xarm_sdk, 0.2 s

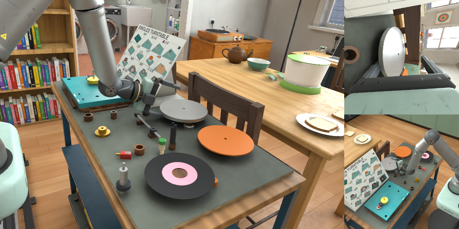R 621 92 884, 92 -20 -32, 32 -7 95, 108. Base. Camera 155 -609 1249, 51 74 -44, 85 -53 8
arm.set_servo_cartesian([621.0, 92.4, 884.0, 108.9, -0.1, 77.7])
arm.set_gripper_position(836)
base.move(0.0, 0.0, 0.0)

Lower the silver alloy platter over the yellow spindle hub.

arm.set_servo_cartesian([629.1, 89.5, 881.0, 108.9, -0.1, 77.8])
base.move(0.0, -0.1, 0.0)
